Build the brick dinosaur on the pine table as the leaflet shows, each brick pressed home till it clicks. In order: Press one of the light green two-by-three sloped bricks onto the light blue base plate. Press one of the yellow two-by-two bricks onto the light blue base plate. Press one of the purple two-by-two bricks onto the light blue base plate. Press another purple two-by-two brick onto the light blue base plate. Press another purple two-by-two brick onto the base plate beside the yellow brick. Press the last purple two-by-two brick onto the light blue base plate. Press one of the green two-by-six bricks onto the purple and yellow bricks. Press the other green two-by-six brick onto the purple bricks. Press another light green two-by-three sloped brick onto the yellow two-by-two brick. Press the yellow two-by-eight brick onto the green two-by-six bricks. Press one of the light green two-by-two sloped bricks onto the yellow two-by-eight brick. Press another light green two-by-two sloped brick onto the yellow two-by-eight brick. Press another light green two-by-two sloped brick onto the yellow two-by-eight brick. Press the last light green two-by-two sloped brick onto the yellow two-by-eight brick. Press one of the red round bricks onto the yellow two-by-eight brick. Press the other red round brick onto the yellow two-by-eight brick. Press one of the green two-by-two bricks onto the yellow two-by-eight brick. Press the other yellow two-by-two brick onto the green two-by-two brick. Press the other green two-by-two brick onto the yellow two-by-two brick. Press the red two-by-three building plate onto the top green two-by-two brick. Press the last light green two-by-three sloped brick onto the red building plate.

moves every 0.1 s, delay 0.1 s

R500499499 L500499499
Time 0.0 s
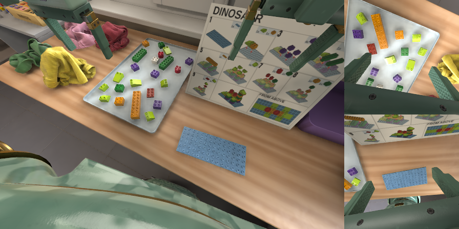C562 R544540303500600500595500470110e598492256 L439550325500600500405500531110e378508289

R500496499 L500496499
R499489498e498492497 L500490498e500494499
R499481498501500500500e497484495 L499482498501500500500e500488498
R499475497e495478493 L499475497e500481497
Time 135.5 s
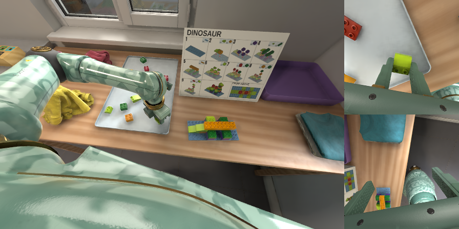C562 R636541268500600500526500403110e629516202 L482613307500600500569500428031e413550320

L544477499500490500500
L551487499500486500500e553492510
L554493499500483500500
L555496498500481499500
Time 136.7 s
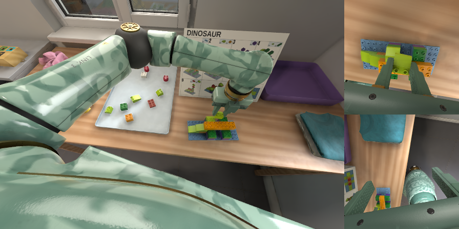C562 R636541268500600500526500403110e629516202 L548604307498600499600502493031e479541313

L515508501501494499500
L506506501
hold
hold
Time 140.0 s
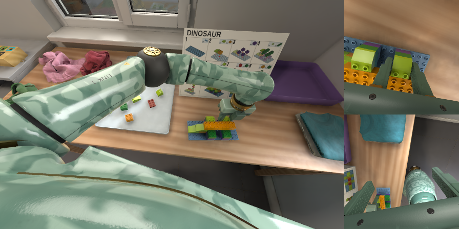C562 R636541268500600500526500403110e629516202 L554617307499600500600501501035e483550310

L497482500
L489473505500503500500
L479470512500506500509
L467480521500511500500
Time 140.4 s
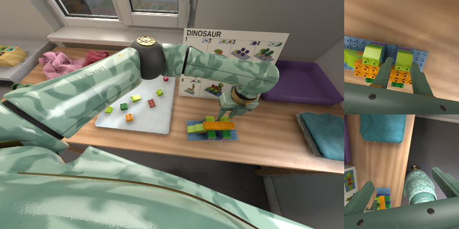C562 R636541268500600500526500403110e629516202 L547605310500600500600500494044e478543314

L457493526500516500500
L453502529500519501500
L452505529500520501500
L452507528499520500500
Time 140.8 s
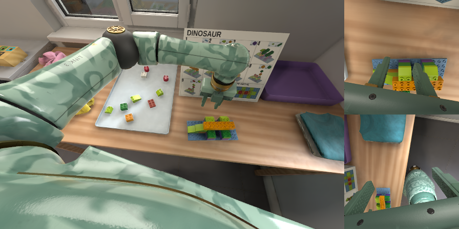C562 R636541268500600500526500403110e629516202 L527606323500600500594500466044e458545322

L453508528499519500500
L453508529500519501500
L454507528500519501500
L454507528500519500500
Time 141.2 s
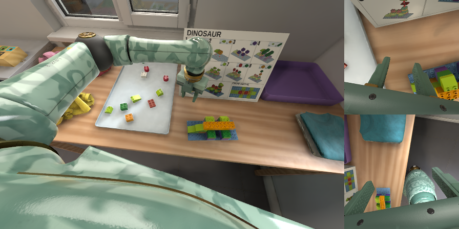C562 R636541268500600500526500403110e629516202 L506609335500600500580500441044e438550324

L454507529500519500500
L454507528501519500500
L455508527501519500500
L459510525500519500500
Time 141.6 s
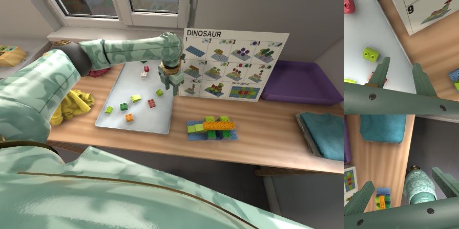C562 R636541268500600500526500403110e629516202 L486613347500600500560500420044e421554321

L465511521500519500500
L477512514500515500500
L488511508501510500500
L495506503501505500500
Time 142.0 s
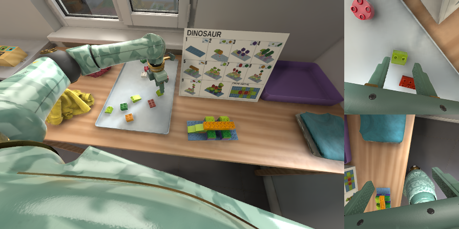C562 R636541268500600500526500403110e629516202 L478617352500600500544500410044e414557318

hold
hold
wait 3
L501499499
hold
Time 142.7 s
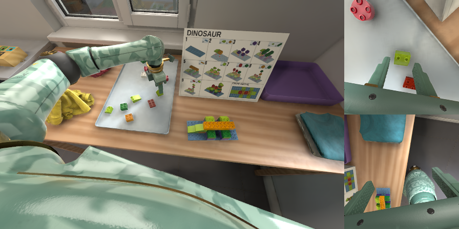C562 R636541268500600500526500403110e629516202 L477618352500600500543500410044e414557318

hold
hold
L500503500500497500500
L500507500500495500500
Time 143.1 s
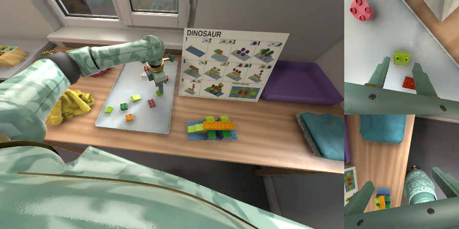C562 R636541268500600500526500403110e629516202 L478618352500600500544500410044e414557318

L499511499500495500500
L499512499500497500500
L499509500
L499505500
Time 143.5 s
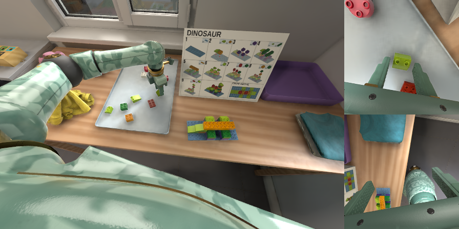C562 R636541268500600500526500403110e629516202 L477623352500600500549500413044e415560318

L500503500
hold
hold
L500499499500500500460
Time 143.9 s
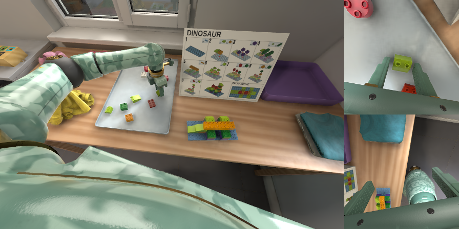C562 R636541268500600500526500403110e629516202 L477624352500600500549500413044e415560317

L499499499500500500460
L499499500500500500464
hold
hold
hold
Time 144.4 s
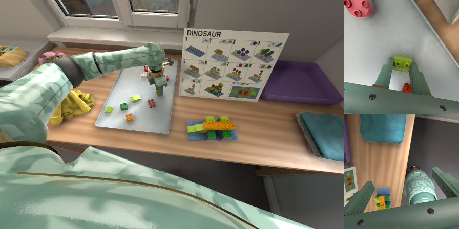C562 R636541268500600500526500403110e629516202 L477624352500600500549500413031e415560317

L500492499
L501483498
L506471493500498500500
L513465485500496500500
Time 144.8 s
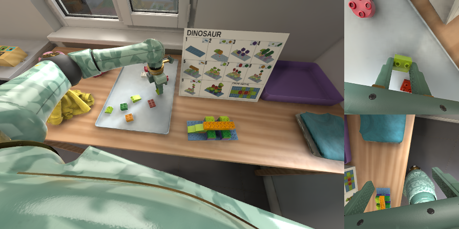C562 R636541268500600500526500403110e629516202 L479615350500600500550500414031e414557318

L523470475500491501500
L531481466499486501500e519484510
L535489462499483500500
L537494461499481500500
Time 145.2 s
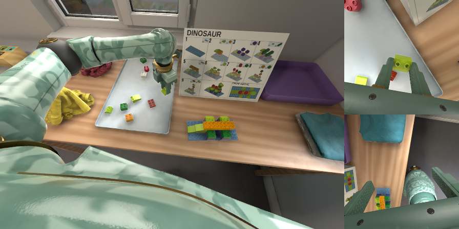C562 R636541268500600500526500403110e629516202 L491607338500600500565500424031e421550322

L537495461500481500500
L536495461500481500500
L536496461500481500500
L537496461499480500500
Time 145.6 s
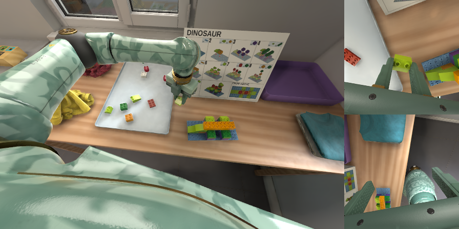C562 R636541268500600500526500403110e629516202 L508605321499600501584501446031e437546325

L537495461500480500500
L537495461500481500500
L537496460500481500500
L536497462500481500500
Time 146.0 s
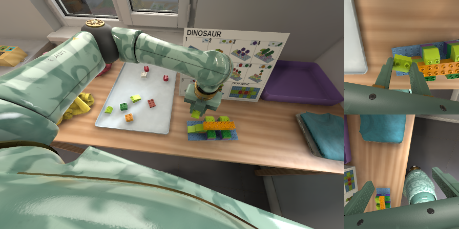C562 R636541268500600500526500403110e629516202 L525603304499600500596501473031e456541323

L532500465500481499500
L527502470500483499500
L518505480500487499500
L510507489500492500500
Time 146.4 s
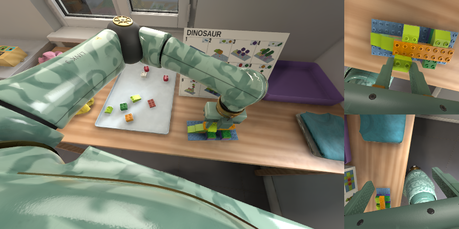C562 R636541268500600500526500403110e629516202 L537605291499600501600501499031e471539318

L504505496
L501502499500499499500
hold
hold
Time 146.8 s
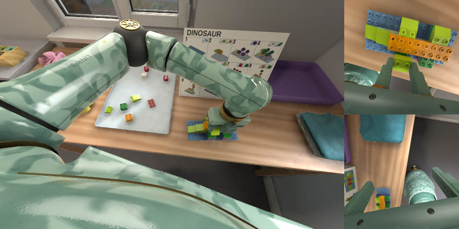C562 R636541268500600500526500403110e629516202 L538606291500600501600500501031e472540317

hold
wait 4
L499505500
L499511500
L499512500
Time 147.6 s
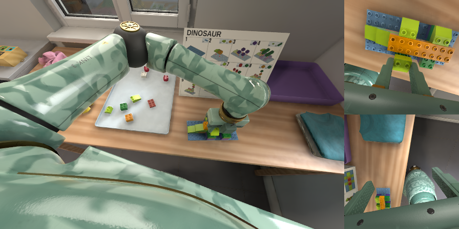C562 R636541268500600500526500403110e629516202 L538609291499600500600501501031e472542317

L499509501
L500507501
L500505500
L500504500
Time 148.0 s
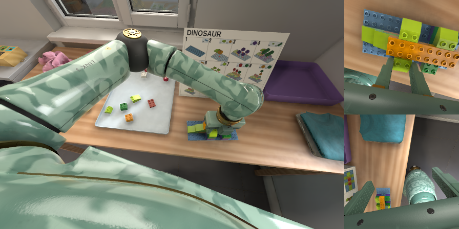C562 R636541268500600500526500403110e629516202 L538612291499600500600501501031e472544317

L500504500
L500506500
L500509500
L500511500
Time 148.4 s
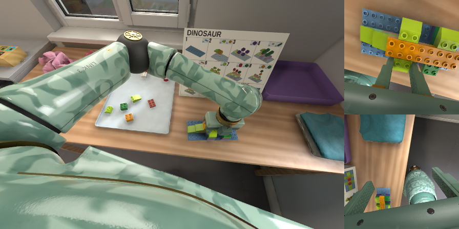C561 R636541268500600500526500403110e629516203 L538613291500600500600500501031e472545317

L500514500
hold
hold
L499509500
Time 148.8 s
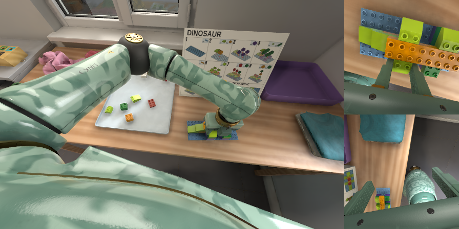C561 R636541268500600500526500403110e629516203 L538615291500600501600500501031e472546317

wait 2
L499505500
L499502500499500500510
L500501500499500500504
hold
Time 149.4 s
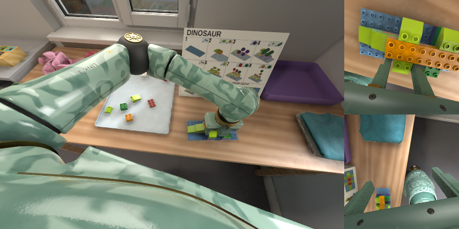C562 R636541268500600500526500403110e629516202 L538615291500600500600500501034e472546317

hold
L499499499
hold
hold
hold
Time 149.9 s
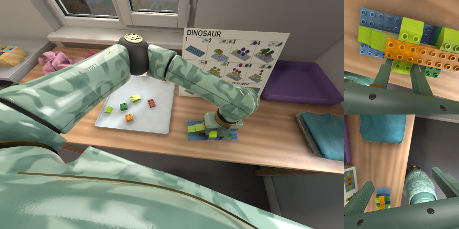C562 R636541268500600500526500403110e629516202 L538615291500600500600500501035e472546317

L500492500
L498483501
L489475505501499500500
L478471509500498500509
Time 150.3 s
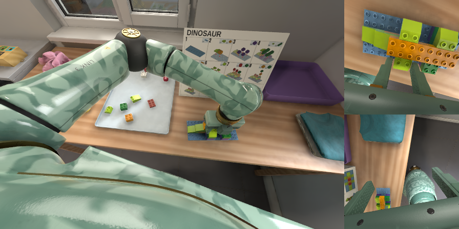C562 R636541268500600500526500403110e629516202 L536608292500600501600500501035e470541319

L465479514500496500500
L455491519500495501500
L450500520499492501500
L449503519499490501500e446502509
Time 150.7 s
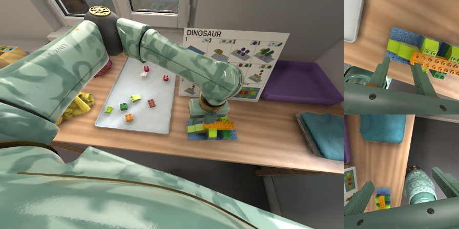C562 R636541268500600500526500403110e629516202 L518603299500600500600500509044e451536324

L448504517500487501500
L448505516500485500500
L448505514500483500500
L447505513500482501500
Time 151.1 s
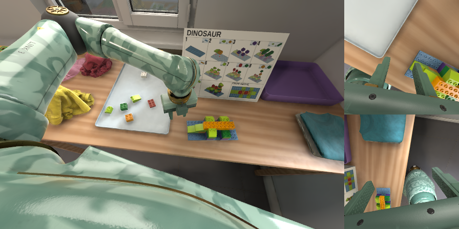C562 R636541268500600500526500403110e629516202 L496605306501600500595499531044e427537325

L447504512500481501500
L448504510500481501500
L447504508499481501500
L447504508499480500500
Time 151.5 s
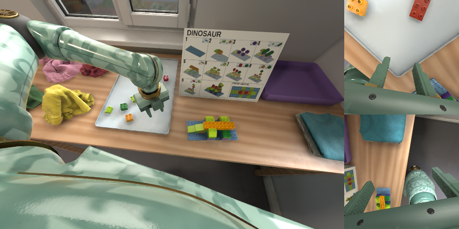C562 R636541268500600500526500403110e629516202 L470607311500600500580500559044e402536317

L447505506500480500500
L446505505500481501500
L447504503500481501500
L447504502500481500500
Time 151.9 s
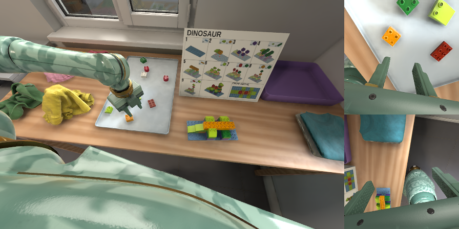C562 R636541268500600500526500403110e629516202 L446609313500600500560500580044e380537300

L447505501500482500500
L446505499500484501500
L447505498500486501500
L448505497500488500500
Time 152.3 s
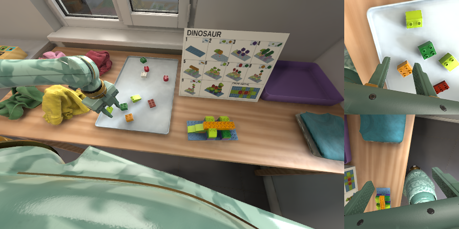C562 R636541268500600500526500403110e629516202 L423611312500600500539500592044e366537277

L454507497500491500500
L461509496500493501500
L474510497500495501500e494502479
L486509498500497501500
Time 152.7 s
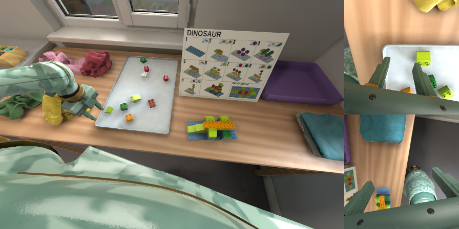C562 R636541268500600500526500403110e629516202 L409614310500600500531500595044e361536262

L494505500
L498502499
hold
hold
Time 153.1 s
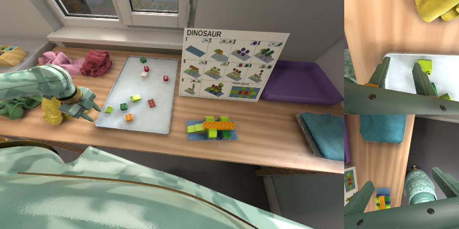C562 R636541268500600500526500403110e629516202 L407616310499600500530501595044e361536261

hold
B504499500
B510498500
B517497500
B521496500
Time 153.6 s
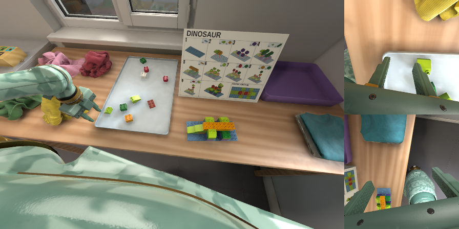C561 R636541268500600501526500403110e630516204 L408616310499600500530500595044e362536263

B523496499
B522496499
B519497500
B514497500
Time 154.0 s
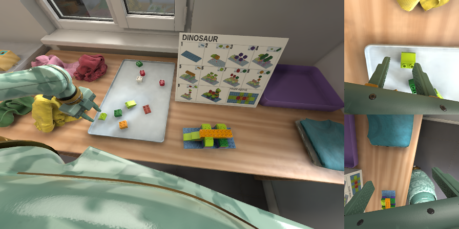C562 R636541268500600500526500403110e629516203 L407616310499600500530501595044e361536262

hold
hold
hold
hold
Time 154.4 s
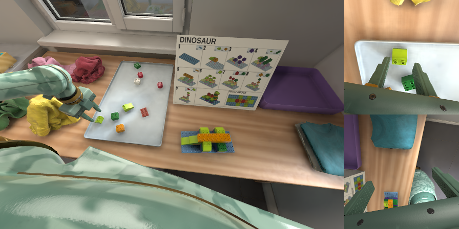C561 R636541268500600500526500403110e629516203 L408616310499600500530500595044e361536262

hold
hold
hold
hold
